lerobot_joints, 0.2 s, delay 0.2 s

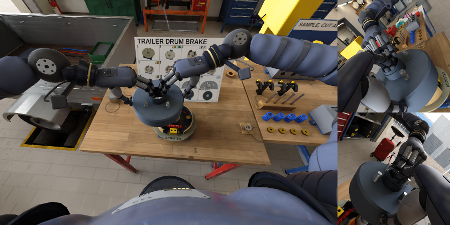R joints 95 57 -92 116 140 -46 -56, 411 -65 1082, -5 40 -91, -8 91 41, 65, tips 15 6 125, 22 86 126, 9 87 126, -10 43 56, -22 42 51. L joints 99 59 -96 126 125 -34 -35, 400 49 1084, 3 -39 -92, -9 92 -39, 65, tips 13 -6 125, 23 -86 125, 8 -86 126, -10 -42 56, -22 -42 51. Torso joints 700. Base. Head -7 56. Camera 124 -9 1399, 55 -7 -83, -13 -99 0
{"right_j1.pos": 94.9, "right_j2.pos": 57.5, "right_j3.pos": -92.5, "right_j4.pos": 116.5, "right_j5.pos": 139.9, "right_j6.pos": -45.7, "right_j7.pos": -56.2, "right_grip.pos": 68, "right_thumb_x.pos": 14.7, "right_thumb_y.pos": 6.2, "right_thumb_z.pos": 124.7, "right_index_x.pos": 21.9, "right_index_y.pos": 85.6, "right_index_z.pos": 125.6, "right_middle_x.pos": 8.6, "right_middle_y.pos": 86.6, "right_middle_z.pos": 125.9, "right_ring_x.pos": -10.4, "right_ring_y.pos": 43.3, "right_ring_z.pos": 56.0, "right_little_x.pos": -22.1, "right_little_y.pos": 41.8, "right_little_z.pos": 50.5, "left_j1.pos": 98.9, "left_j2.pos": 59.2, "left_j3.pos": -95.6, "left_j4.pos": 125.8, "left_j5.pos": 124.6, "left_j6.pos": -33.8, "left_j7.pos": -34.7, "left_grip.pos": 67, "left_thumb_x.pos": 12.7, "left_thumb_y.pos": -6.1, "left_thumb_z.pos": 125.1, "left_index_x.pos": 22.9, "left_index_y.pos": -86.0, "left_index_z.pos": 125.5, "left_middle_x.pos": 8.3, "left_middle_y.pos": -85.6, "left_middle_z.pos": 125.5, "left_ring_x.pos": -10.4, "left_ring_y.pos": -42.1, "left_ring_z.pos": 56.0, "left_little_x.pos": -22.2, "left_little_y.pos": -42.3, "left_little_z.pos": 50.9, "t1.pos": 699.8, "forward.pos": 0.0, "left.pos": 0.0, "turn_left.pos": 0.0, "pan.pos": -7.2, "tilt.pos": 56.1}

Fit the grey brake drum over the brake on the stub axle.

{"right_j1.pos": 92.7, "right_j2.pos": 67.3, "right_j3.pos": -89.6, "right_j4.pos": 116.6, "right_j5.pos": 145.2, "right_j6.pos": -52.7, "right_j7.pos": -63.7, "right_grip.pos": 53, "right_thumb_x.pos": 21.6, "right_thumb_y.pos": 72.9, "right_thumb_z.pos": 96.7, "right_index_x.pos": 21.4, "right_index_y.pos": 53.6, "right_index_z.pos": 119.6, "right_middle_x.pos": 5.0, "right_middle_y.pos": 53.2, "right_middle_z.pos": 114.2, "right_ring_x.pos": -10.7, "right_ring_y.pos": 42.8, "right_ring_z.pos": 55.7, "right_little_x.pos": -21.7, "right_little_y.pos": 41.8, "right_little_z.pos": 50.4, "left_j1.pos": 101.5, "left_j2.pos": 50.3, "left_j3.pos": -98.4, "left_j4.pos": 125.5, "left_j5.pos": 119.4, "left_j6.pos": -25.1, "left_j7.pos": -26.3, "left_grip.pos": 52, "left_thumb_x.pos": 22.2, "left_thumb_y.pos": -71.9, "left_thumb_z.pos": 97.8, "left_index_x.pos": 21.6, "left_index_y.pos": -53.8, "left_index_z.pos": 119.2, "left_middle_x.pos": 5.3, "left_middle_y.pos": -54.1, "left_middle_z.pos": 114.9, "left_ring_x.pos": -10.6, "left_ring_y.pos": -42.3, "left_ring_z.pos": 55.8, "left_little_x.pos": -21.8, "left_little_y.pos": -42.3, "left_little_z.pos": 50.7, "t1.pos": 700.9, "forward.pos": -0.1, "left.pos": 0.0, "turn_left.pos": 0.0, "pan.pos": -7.1, "tilt.pos": 56.1}
